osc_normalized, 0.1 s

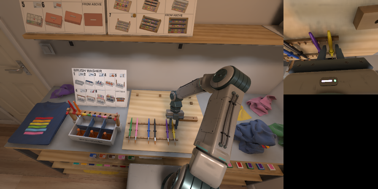R 444 -43 34, -50 1 -87, -1 -100 0, 29. Base. Camera 4 154 802, 69 3 -72, 5 -100 0

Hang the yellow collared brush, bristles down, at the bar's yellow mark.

[-0.001, 0.001, -0.003, 0.000, 0.000, 0.000, 0.48, 0.000, 0.000, 0.000]
